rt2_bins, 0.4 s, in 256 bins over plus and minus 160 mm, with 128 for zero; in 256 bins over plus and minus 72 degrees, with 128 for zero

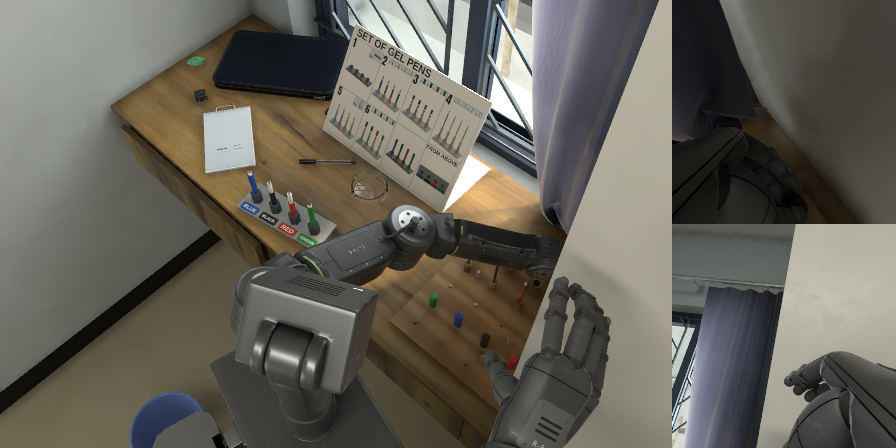R 237 -123 1640, 53 74 -42, 65 -3 76, 81, tips 13 -10 103, 18 89 104, 3 90 105, -11 90 102, -24 88 86. L 683 70 914, -8 -39 -92, -98 -12 14, 11, tips 13 -27 105, 20 -51 105, 5 -50 105, -8 -34 54, -17 -33 49. Base. Camera 5 -276 2165, 22 53 -82, 87 -49 -8

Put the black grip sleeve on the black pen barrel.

0 128 128 128 128 128 128 0 128 128 128 128 128 128 128 128 128 128 128 128 128 128 128 127 129 183 128 128 128 232 128 128 128 128 128 128 128 128 128 128 128 128 128 128 128 128 128 128
